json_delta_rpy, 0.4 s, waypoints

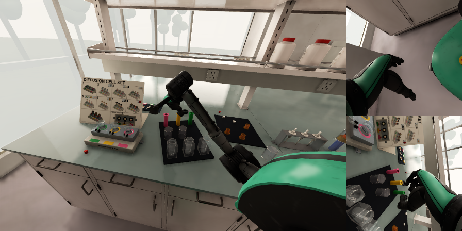R 499 -318 1065, 4 -50 -87, 100 6 2, 18, tips 17 24 106, 17 70 108, 6 44 74, -10 41 66, -21 39 60. L 131 312 419, -13 16 -98, -99 7 14, 96, tips 15 12 123, 21 -106 124, 4 -106 125, -13 -107 122, -28 -104 102. Base. Head -32 28. Camera 121 -48 1344, 70 -47 -54, -53 -85 5

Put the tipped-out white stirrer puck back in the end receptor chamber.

{"right": {"position": {"x": -65.5, "y": -80.0, "z": 2.6}, "rotation": {"roll": 6.3, "pitch": 1.1, "yaw": -0.6}, "grip": 0.15, "thumb": {"thumb_x": 0.3, "thumb_y": 1.9, "thumb_z": -1.0}, "index": {"index_x": 0.3, "index_y": -4.0, "index_z": -1.7}, "middle": {"middle_x": 1.0, "middle_y": 0.0, "middle_z": 0.2}, "ring": {"ring_x": 0.0, "ring_y": 0.0, "ring_z": -1.0}, "little": {"little_x": 1.0, "little_y": 0.0, "little_z": 0.1}}, "base": {"forward": 0.0, "left": 0.1, "turn_left": 0.0}}
